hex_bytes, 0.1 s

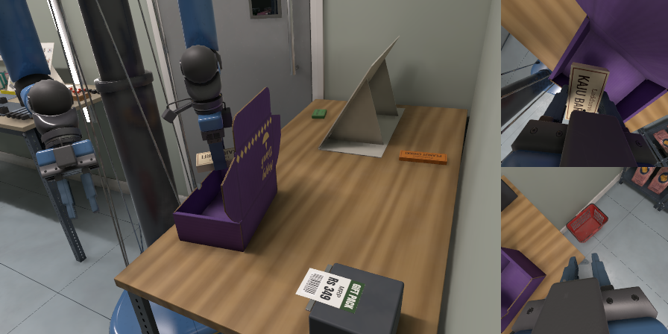R -350 359 565, 25 81 -53, -91 0 -42, 28. L -112 378 775, 4 100 8, 10 7 -99, 57. Base. Camera 513, -5 47 88, 99 10 0

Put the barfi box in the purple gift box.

800800800800800800B3D7F29428007CC7F593C6A9800800800
